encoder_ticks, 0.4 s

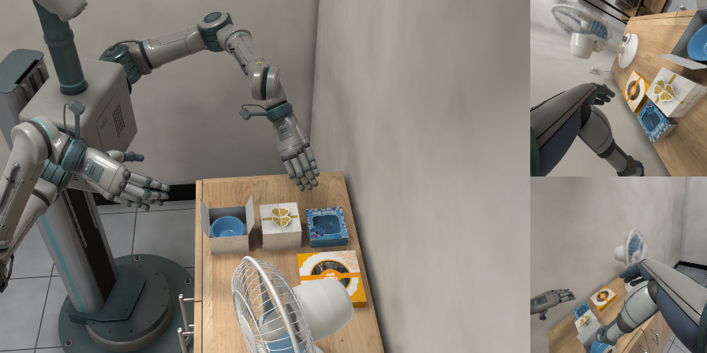R joints 153 105 91 139 60 107 -117, 369 -283 367, 55 60 -58, 74 -67 2, 93, tips 15 -10 122, 21 103 119, 4 105 123, -13 105 119, -28 101 98. L joints 108 27 88 85 -73 -63 -5, 635 -32 197, 47 13 -87, -27 96 0, 93, tips 15 21 117, 21 -115 112, 3 -115 117, -13 -117 113, -28 -112 91. Torso joints 685. Camera 785 -1016 1198, -17 67 -72, 97 23 -1
3791,3247,3083,3625,2733,3267,716,93,15,-10,122,21,103,119,4,105,123,-13,105,119,-28,101,98,3275,2359,3048,3011,1219,1333,1989,93,15,21,117,21,-115,112,3,-115,117,-13,-117,113,-28,-112,91,685

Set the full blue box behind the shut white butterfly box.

done
